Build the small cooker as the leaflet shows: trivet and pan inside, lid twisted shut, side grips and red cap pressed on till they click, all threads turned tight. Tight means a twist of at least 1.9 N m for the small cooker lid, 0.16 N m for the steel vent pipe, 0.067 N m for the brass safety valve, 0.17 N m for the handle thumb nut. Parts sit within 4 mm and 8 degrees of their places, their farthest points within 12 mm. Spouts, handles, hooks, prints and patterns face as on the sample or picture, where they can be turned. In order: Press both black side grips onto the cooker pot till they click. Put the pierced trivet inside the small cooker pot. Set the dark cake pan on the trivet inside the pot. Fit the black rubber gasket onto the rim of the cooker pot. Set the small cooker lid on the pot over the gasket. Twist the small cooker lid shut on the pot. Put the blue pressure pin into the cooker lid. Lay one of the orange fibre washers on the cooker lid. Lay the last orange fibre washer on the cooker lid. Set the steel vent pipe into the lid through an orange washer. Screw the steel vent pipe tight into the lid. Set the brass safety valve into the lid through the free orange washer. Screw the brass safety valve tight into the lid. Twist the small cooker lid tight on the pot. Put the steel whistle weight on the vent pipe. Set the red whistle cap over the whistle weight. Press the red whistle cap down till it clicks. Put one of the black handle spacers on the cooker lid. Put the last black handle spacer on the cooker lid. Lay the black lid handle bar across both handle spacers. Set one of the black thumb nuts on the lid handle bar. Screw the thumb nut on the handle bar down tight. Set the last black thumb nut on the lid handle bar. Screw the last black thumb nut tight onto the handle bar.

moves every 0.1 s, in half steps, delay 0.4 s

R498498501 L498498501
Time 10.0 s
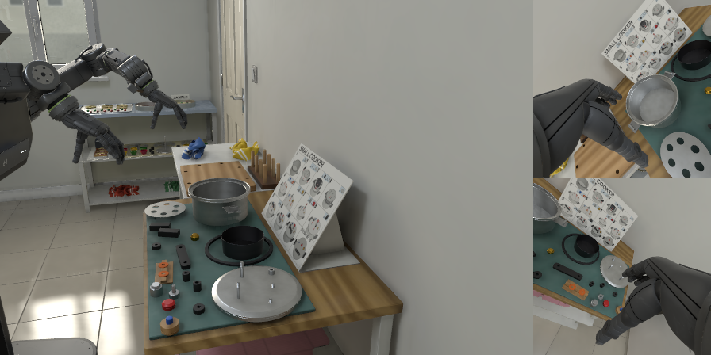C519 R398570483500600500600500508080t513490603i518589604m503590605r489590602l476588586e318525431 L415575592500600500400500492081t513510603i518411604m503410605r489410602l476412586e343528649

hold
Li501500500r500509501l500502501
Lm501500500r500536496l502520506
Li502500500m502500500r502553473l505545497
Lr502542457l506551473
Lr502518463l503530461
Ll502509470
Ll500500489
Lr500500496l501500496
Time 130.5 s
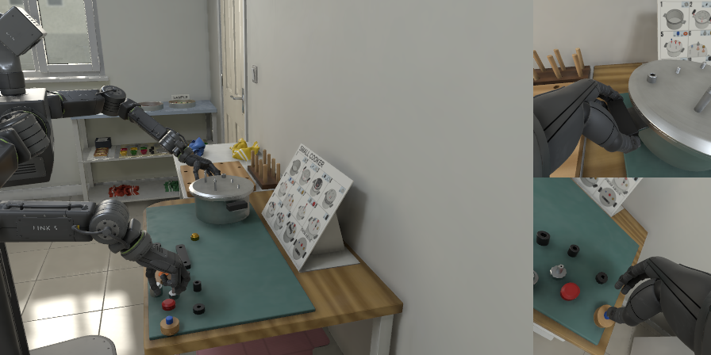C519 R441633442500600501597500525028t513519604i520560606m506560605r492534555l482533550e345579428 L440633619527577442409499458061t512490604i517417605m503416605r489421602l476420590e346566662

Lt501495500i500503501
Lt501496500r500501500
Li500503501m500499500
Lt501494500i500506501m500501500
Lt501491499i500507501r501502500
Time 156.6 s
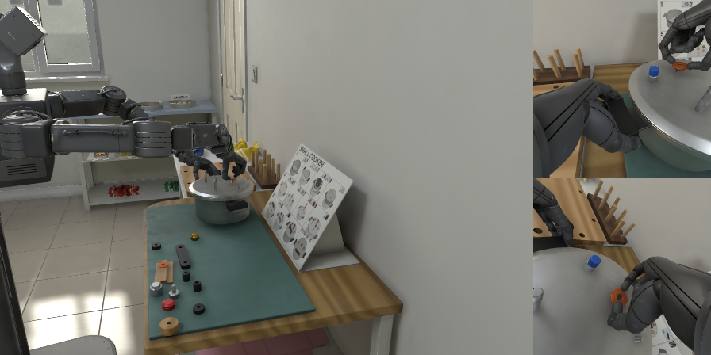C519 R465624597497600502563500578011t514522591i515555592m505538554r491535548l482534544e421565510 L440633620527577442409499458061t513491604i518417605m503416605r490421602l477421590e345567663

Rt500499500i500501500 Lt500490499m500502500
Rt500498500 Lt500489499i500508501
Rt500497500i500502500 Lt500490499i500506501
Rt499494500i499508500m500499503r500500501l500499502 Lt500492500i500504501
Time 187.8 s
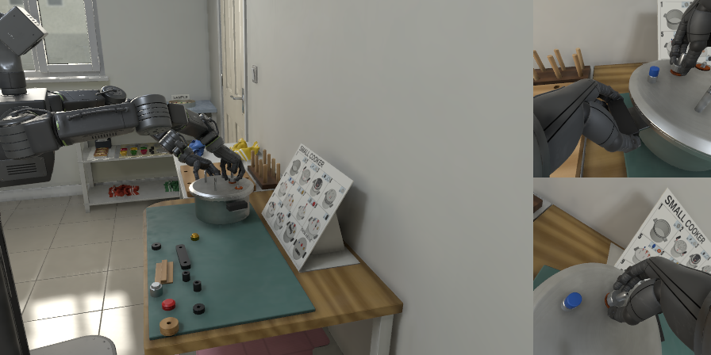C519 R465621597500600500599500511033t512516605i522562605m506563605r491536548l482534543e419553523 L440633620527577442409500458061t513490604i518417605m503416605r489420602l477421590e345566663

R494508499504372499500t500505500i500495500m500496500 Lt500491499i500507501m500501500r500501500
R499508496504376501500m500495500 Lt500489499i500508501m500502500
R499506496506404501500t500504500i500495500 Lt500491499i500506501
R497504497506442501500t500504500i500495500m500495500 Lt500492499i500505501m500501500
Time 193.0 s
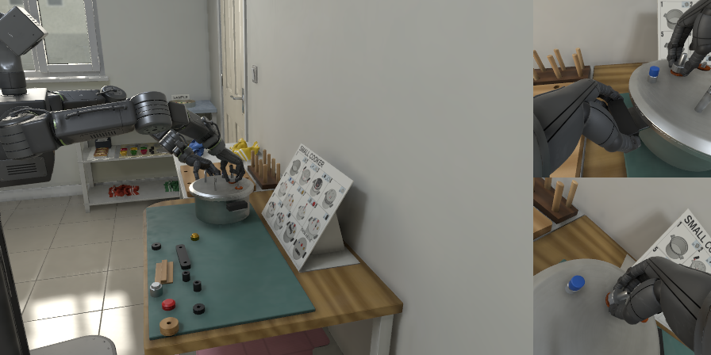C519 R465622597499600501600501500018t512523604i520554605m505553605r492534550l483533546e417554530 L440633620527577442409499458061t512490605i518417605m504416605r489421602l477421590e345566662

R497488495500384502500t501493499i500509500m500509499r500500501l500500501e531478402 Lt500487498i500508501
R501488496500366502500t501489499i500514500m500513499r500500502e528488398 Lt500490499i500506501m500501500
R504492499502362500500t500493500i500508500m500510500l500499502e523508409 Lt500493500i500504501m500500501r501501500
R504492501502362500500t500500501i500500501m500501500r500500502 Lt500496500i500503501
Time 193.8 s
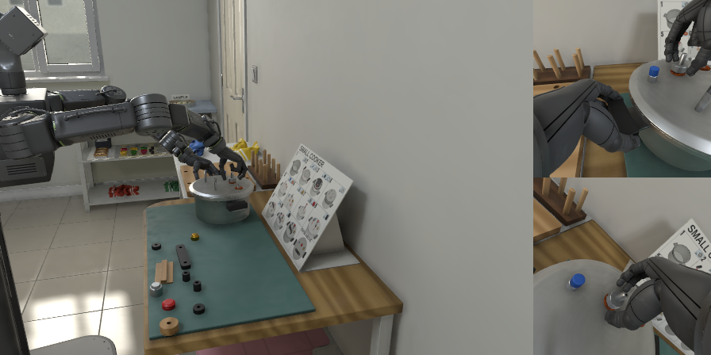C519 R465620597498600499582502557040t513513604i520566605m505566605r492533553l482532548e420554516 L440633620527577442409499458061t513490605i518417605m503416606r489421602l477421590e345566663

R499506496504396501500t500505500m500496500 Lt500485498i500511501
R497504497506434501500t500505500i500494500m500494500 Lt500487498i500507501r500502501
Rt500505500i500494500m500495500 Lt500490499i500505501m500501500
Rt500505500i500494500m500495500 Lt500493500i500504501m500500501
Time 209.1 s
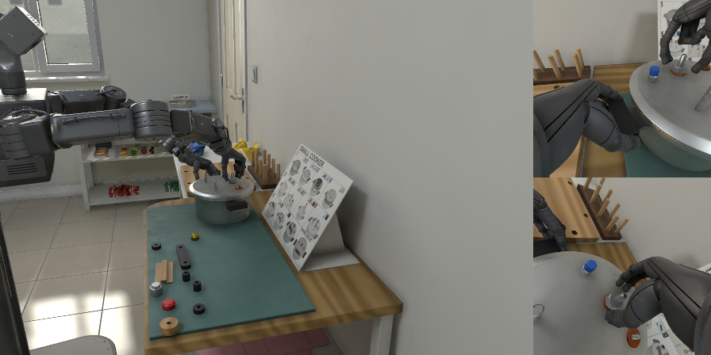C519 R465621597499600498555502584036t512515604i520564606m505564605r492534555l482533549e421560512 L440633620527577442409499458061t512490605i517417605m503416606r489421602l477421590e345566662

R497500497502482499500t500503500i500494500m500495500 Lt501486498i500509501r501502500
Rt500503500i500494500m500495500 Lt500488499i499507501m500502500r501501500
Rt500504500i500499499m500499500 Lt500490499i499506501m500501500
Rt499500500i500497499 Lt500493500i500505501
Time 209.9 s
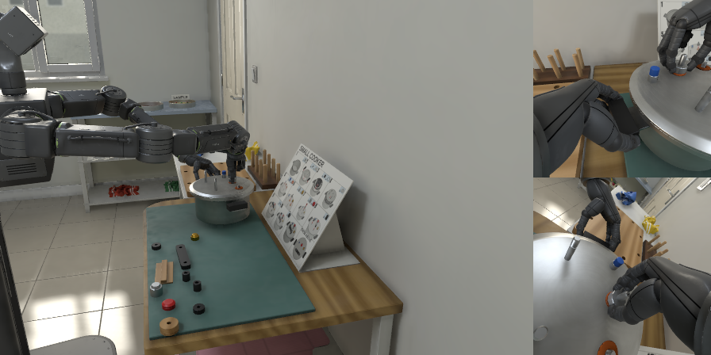C519 R465622597500600500493500600020t513522605i520555606m505556606r492534555l482533550e420570519 L440633620527577441409499458060t513489604i517417605m503417606r489422602l477421590e345566662

R499496498502596500500r500500498l501500498 Lt500487498i499510501m500503500r501501500
R500496498502598499500r500500498l500500498 Lt501482497i499513501m500504500r500503501
R500494498502598499500r500500498l500500498e493440529 Lt500485498i500512501
R500494498502600499500 Lt500489499i500508501m500502500r501502500
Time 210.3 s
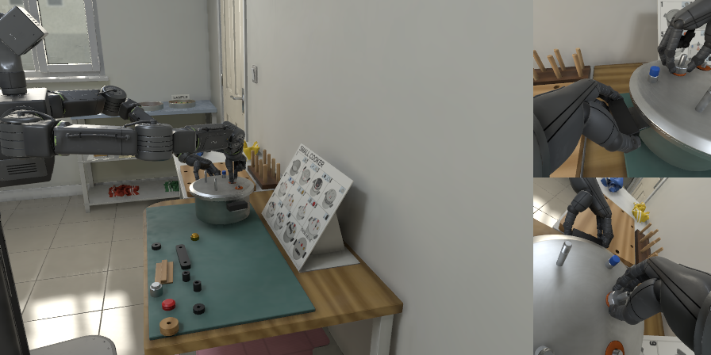C519 R465622597500600499521501598016t512524604i521552605m504554605r492534553l483533548e421565512 L440633620527577442409499458061t513490605i518417605m503416606r489421602l477421590e345566663

R499496496502600499500i497485495r499500498l500500498 Lt500492499i500506501m500501500r501501500
R497496497502600499500e486480562 Lt500494499i500505501r501500500
R495496497500600498500 Lt500496500i500504501m500499500
R495496497500600498500i496484494r500501499l500501499e483516572 Lt499496500i500503501
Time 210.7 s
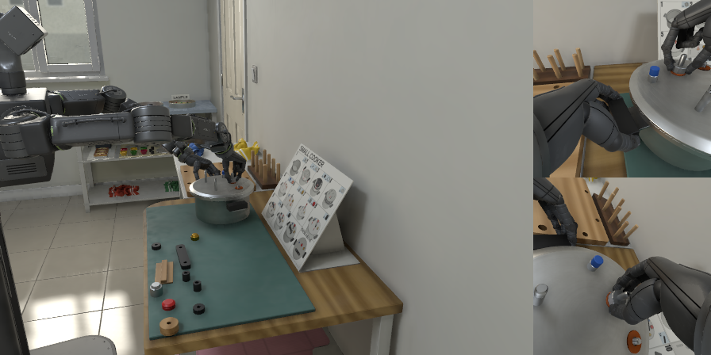C519 R465622597499600499570501571016t512524604i521552605m504553605r492534550l483533545e421554515 L440633620527577442409499458059t513489604i518418605m503417605r489422602l477421590e345566662

R495496497500600500500t502514496i498492497m500494497 Lt499497500r500499500
R497498497500600500500t500499500i501500500m500499500r500500501l500500501
R497498497500580500500i500501500m500501500r500499501l500499501 Lt500493499i499508501m500501500
R496496499500548500500t500499500i500501500m500502500 Lt500488499i499510501m500503500r501501500
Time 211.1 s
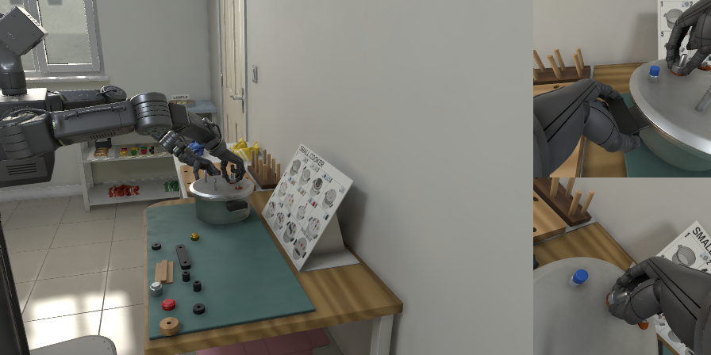C519 R465622597500600500598500521016t512524604i521552606m504554605r491534549l482533544e418552525 L440633620527577442409499458061t513490604i518417605m503416605r489422602l477421590e345566663

R497494497500496500500t500501500m500500499
R495490497500436500500t501500500i500500499m500501500e519476447 Lt500490499i499507501m500502500
R497486495500392500500t500494500i500508499m500507500r500500501l501500501 Lt500492499i500505501m500501500
R499488496500368500500t500489500i499513499m501513500r500500502l501499502 Lt500494499i500504501
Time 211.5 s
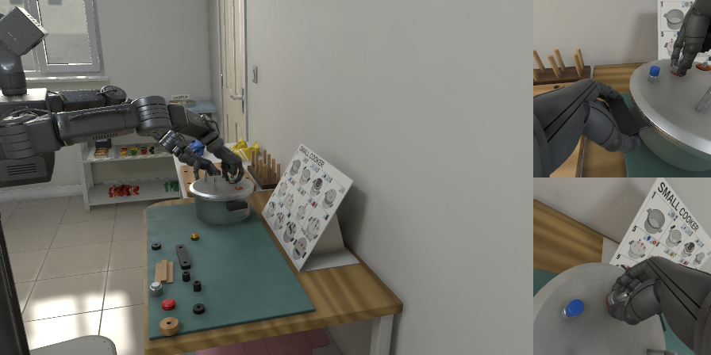C519 R465622597500600500595500469020t512522604i522554606m504555605r492534549l482533544e415557535 L440633620527577442409499458060t513490604i518417605m503416605r489421602l477421590e345566662

R503492497502360500500t500492500i499510500m501510500r500501504l500501503e525502401 Lt500496500m500499500
R504494499502360500500i499504500m501504500l500500503 Lt500497500i500504501r500499500
R502496500502364500500t500502500i499498500m500497500r500501503 Lt500498500i500503501
R494502501504366499500m500496500r500500502 Lt500497500
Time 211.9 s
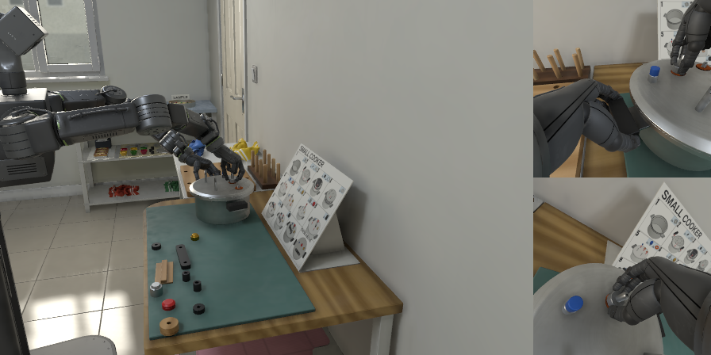C519 R465621597499600500600501504028t512519604i522559605m504560605r492534550l482533545e418553524 L440633620527577442409499458060t513489604i518417605m503416605r490422602l477421590e345566662

R492506498504370499500t500505500i499497500r500499502l500500502 Lt500494499i499508501m500502500r501500500
R497508497506372499500t500505500i500495500m500495500 Lt500489499i499511501m500503500r501501500
R501506496506386499500m500495500 Lt500488499
R499504498506422501500t500504500i500496500m500495500 Lt500490499i500507501
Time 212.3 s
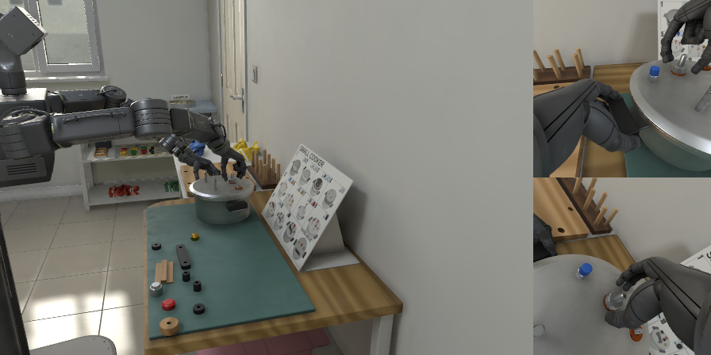C519 R465620597498600498567503574038t512514604i520565605m505565605r492534554l482533548e421558513 L440633620527577442409499458062t513490604i518416605m503415605r489421602l477421590e345566662

Rt500504500i500496500m500495500 Lt500493499i500505501m500501500
Ri500496500m500495500 Lt500495500i500504501m500500501
Rt500499500i500496500m500495500 Lt500496500i500504501m500499500
Ri500496500m500495500 Lt500497500i500503501r500499500
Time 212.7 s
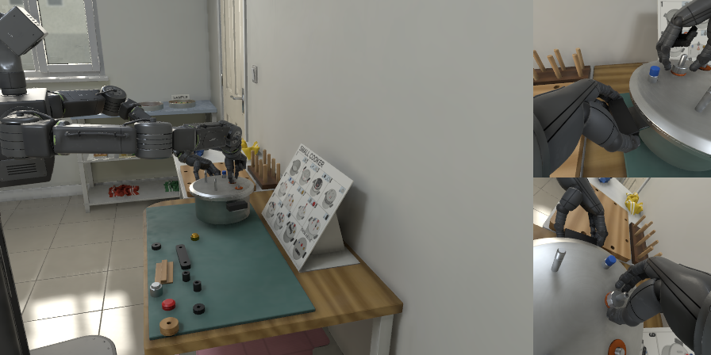C519 R465622597499600499504501600028t512519604i520560605m505560605r492533555l482533550e420570517 L441633620527577442409499458060t512489604i517418605m503416605r489421602l477421590e345566663

Ri500496500m500500499
R497498497500522498500i500495500m500501499 Lt500495500i499507501m500501500
R495498497500554498500t501507499i499497499m500496499e511474460 Lt500491499i499509501m500502500r501500500
R495498497500582498500t502517496i499494498m500491498r500500498l501501498 Lt500490499i499509501
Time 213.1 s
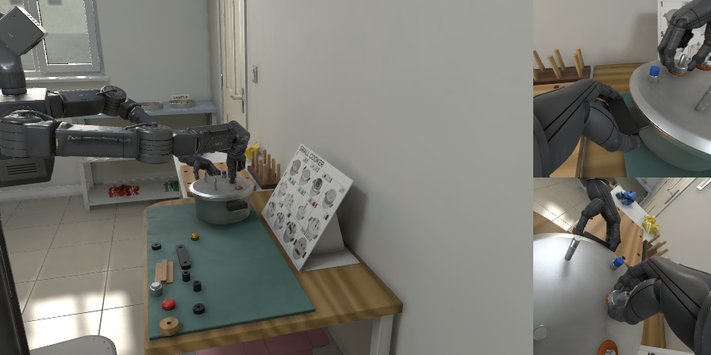C519 R465622597499600500493500600022t512520604i520555605m505555606r492533555l482533550e420571519 L440633620527577442409499458061t512490604i518416605m503415605r490421602l477421590e345566663

R497498497502594500500t503525492i498489496m499487495 Lt500491499i500506501
R500498498502598500500t503526490i498487495m499485493r500500497l501500498 Lt500493499
R502496499502598500500t502526490i497486495m499484493l500500498 Lt500495500i500505501
R500496498502598500500r500500498l500500498e493442531 Lt500496500i500504501m500500501
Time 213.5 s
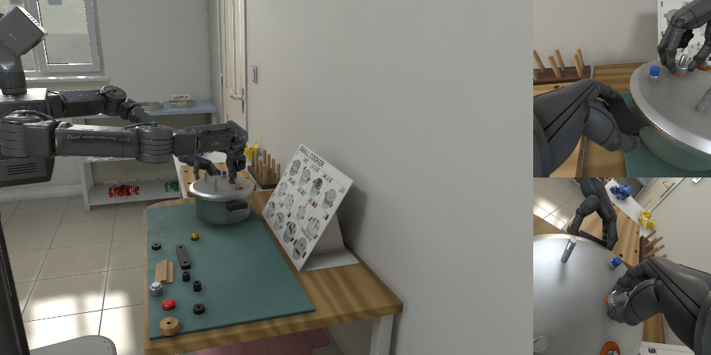C519 R465622597500600499510501599019t513522604i520553605m505554605r492533555l482533550e421567513 L440633620527577442409499458060t513489604i517417605m503416605r490421602l477421590e345566663

R499496496502600499500i498486495r500500498l500500498 Lt500497500m500499500r500499500
R497498495502600499500r500500498l500500498 Lt500497500i500503501
R497498497500600498500 Lt500495500i499507501m500501500
R495498497500600498500t500526490r500500498l500501498 Lt500491499i499509501m500503500
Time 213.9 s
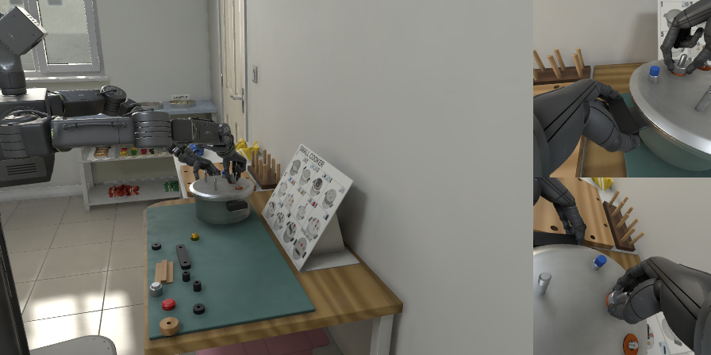C519 R465622597499600499562501579016t514523604i520552605m504553605r492533552l482533547e421557513 L440633620527577442409499458060t513489604i518417605m503416605r490420602l477421590e345566662

R493498496500600498500t500524491i497488496m500486494l500500499 Lt500488498i499510501r500501500
R495498497500600500500t500511497i499495498m501493497 Li500508501
R497500497500598500500t501500500i501500500m501500500r500500501l500500501 Lt500491499i500506501m500501500
R497498497500576500500t500499500i501501500m500501500l500500501e473524574 Lt500494500i500505501
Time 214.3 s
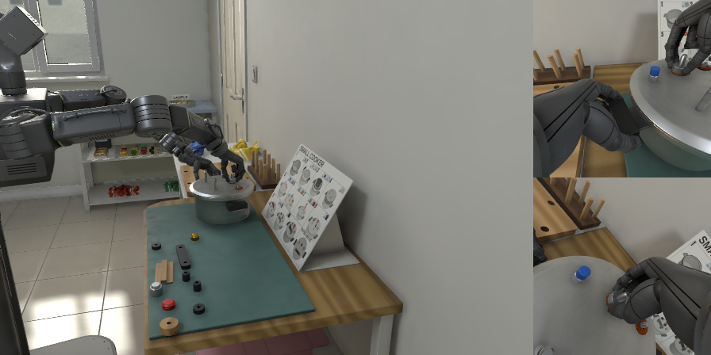C519 R465622597499600500594501533016t514524604i521552605m504553605r492533550l482533545e419553522 L440633620527577442409499458061t513490605i518417605m503416605r490420602l477421590e345566662

R495498497500542500500t501501500i499500500m499499500 Lt500496500i500504501m500500501
R495494497500484500500t501500500i499500500m499499500e502486492 Lt500497500i500504501r500499500
R495490497500426500500t501498500i500502500m500501500 Li500503501
R497486497500384500500t500492500i500509500m500508499r500500502l500500501e530470408 Li500504501
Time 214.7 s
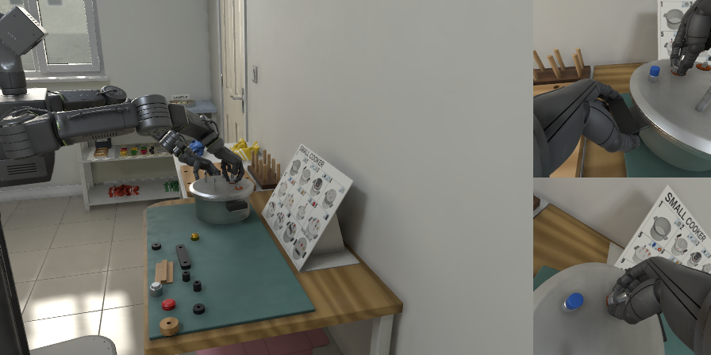C519 R465622597500600501596500472019t513522605i521553605m504555606r492533550l482534545e415556534 L440633620527577442409500458060t513489604i518417605m503416605r490420602l477421590e345566662

R501488496500366502500t499490500i500514499m501513498r500500503l501499503e527482400 Lt500492499i499508501m500501499
R502492499502362500500t499493500i499510500m501509499 Lt500487499i499511502m500503500r500501500
R504494499502364500500t499497500i499504500r500501503l500500503 Lt500486499i499512502m500504500
R500498500502368499500t499502500i499497500m501497500l500500502 Lt500488499i500509501
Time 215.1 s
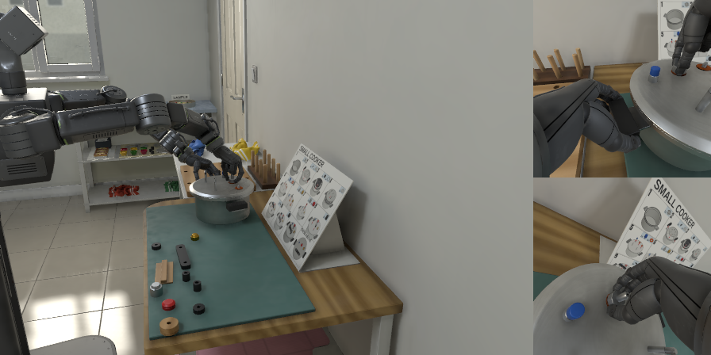C519 R465621597500600500599500489022t514521605i521555606m503556606r492533550l482534545e417552528 L440633620527577441409499458061t513490604i518416605m503416606r490419602l477421590e345566662

R496502499504370499500r500500502 Lt500490499i500507501m500502500
R492508498504372499500t500506500i500496500l500500501 Lt500494499i500505501m500501500
R497508497504374499500t500505500i500495500m500496500 Lt500496500i500504501m501500500
R499506496504390501500t500505500i500495500m500496500 Lt500497500r500499500
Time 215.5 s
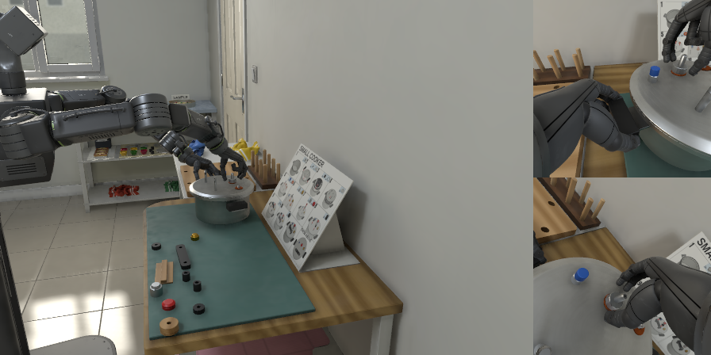C519 R465621597498600498578502562041t513512605i520567605m504566605r492534554l482533549e421555514 L440633620527577442409500458059t512489605i517417605m503417606r489419602l477421590e345566662

R499502498506426501500t500504500i500495500m500496501 Li500504501
Rt500504500i500495500m500496500 Lt500495499i500506501m500501500r501500500
Rt500505500i500495500m500495500 Lt500491499i500509501m499502500r500501500
Rt500500499i500495500m500495500 Lt501486498i500511501m499504500
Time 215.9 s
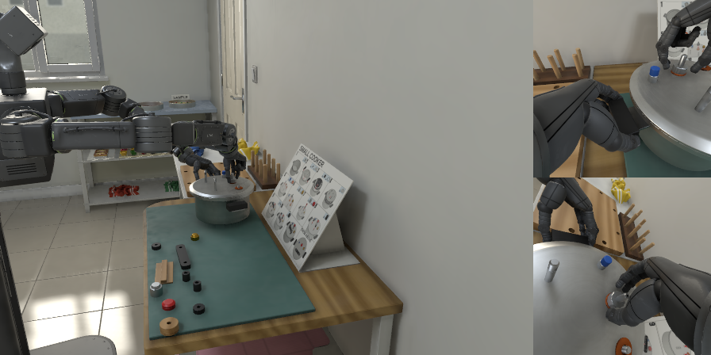C519 R465622597500600498509502600029t513519605i520560605m505561605r492533555l482533550e421568515 L440633620527577442409499458061t512490605i517416605m504416606r489419602l477421590e345566662

Rt500499500i500495500m500495500 Lt501488499m500503500
R496500499500502500500i500500499m500495500 Lt500492499i500506501m500501500
R497500497498526500500t501510498i499496498m500497498 Lt500495500i500505501
R495498495498558500500t502521494i499491497m500494497r500500498l500500498e511470461 Lt500496500i499504501m501500500
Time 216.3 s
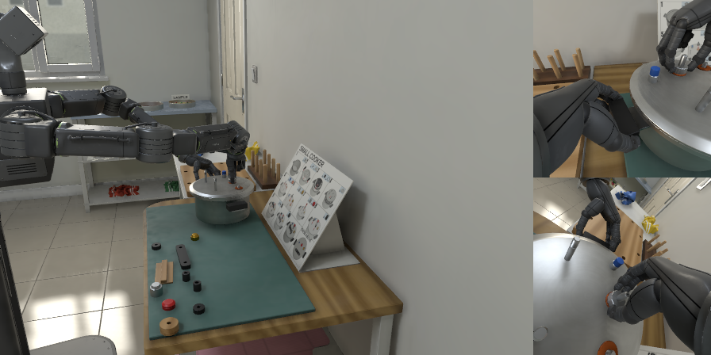C519 R465622596499600500493500600021t513521605i520555606m505555605r492533555l482533550e420570518 L440633620527577442409500458059t512489604i518417605m503416605r489419602l477421590e345566662

R497498495500582498500t503525492i499489497m500492496l501500498 Lt500497500i500503501
R499496496502594499500t503523492i498489497m500491496r500500497 Lt500497500m500499500
R502496499502596499500t503524491i497488496m499488495l501500498 Lt500496500i500506501m499500500
R502496499502598500500t504526490i497487495m499486494r500500498e494428519 Lt500492499i499509501m500502500
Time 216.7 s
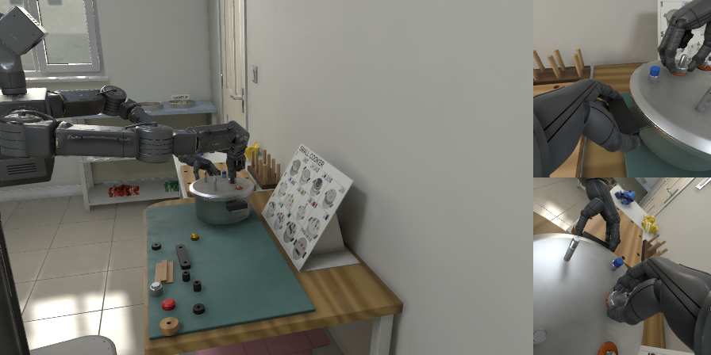C519 R465622597499600499500501600019t512521604i520553605m505554605r492533555l482533550e421569515 L440633620527577442409499458060t513490604i518417605m504416605r489419602l477421590e345566662

R503496497502600500500r500500498l500500498 Lt500489498i499511501m500503500r500501500
R501496496502600500500r500500498l500500498 Lt500490499i500509502
R501496494500602498500t508526489r500500498 Lt500492499i500506501
R499496494500600498500 Lt500495500i500506501m500501500
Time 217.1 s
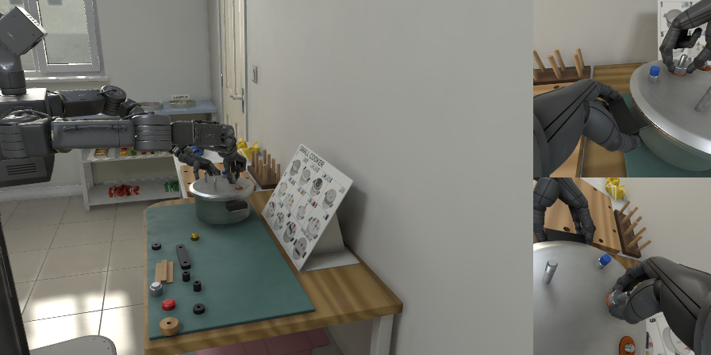C519 R465622597499600499557501582016t511524604i520552605m505554605r492533552l483533547e421558512 L440633620527577442409499458060t513489605i518417605m504416605r489419602l477421590e345566662

R497496493499584498500t511526490i498490497m498485493r499501498l500501498 Lt500496500i499505501m499500500
R499498498500480500500e502506492 L497498497t500497500
Rt513526490m498483492
Lm500501500
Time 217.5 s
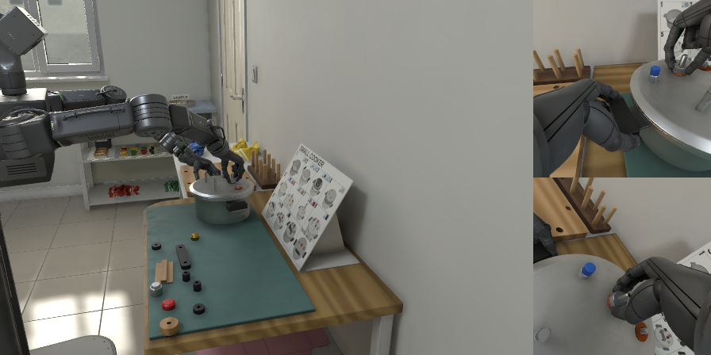C519 R465622597499600500589501545015t508524604i520550604m506555605r492533550l483533545e419551520 L441633620527577441409499458060t513489604i518416605m504416605r489420602l477421590e346566662

R499498498t511526489i497490496m500485493r500501499l500501499 L499498498
hold
Lt500494499i500510501m501502500
Lt500492499m501503500
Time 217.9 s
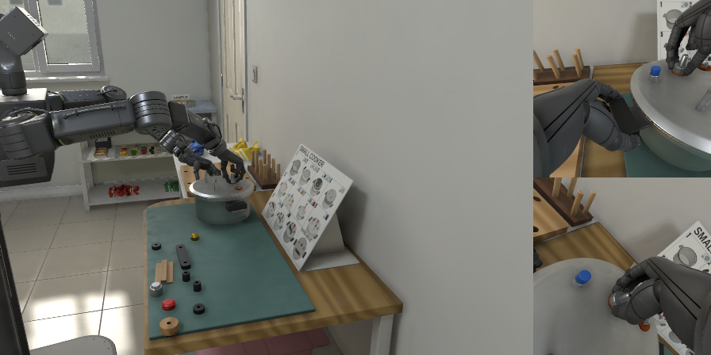C519 R465622596499600500590501544015t510524604i521550605m504555605r491534548l482534543e419551518 L441633619527577442409500458061t513489605i518416605m503415605r489420602l477421590e346566662

R498498500500506500500 Li499508501
R498498500500514500500 Lt500494500i499506502m500502501
R498498500500522500500 Lt500496500i499505502m500501501
R498498500500526500500 Lt500497500i500505501m500500501
R498498500500522500500 Li500505501
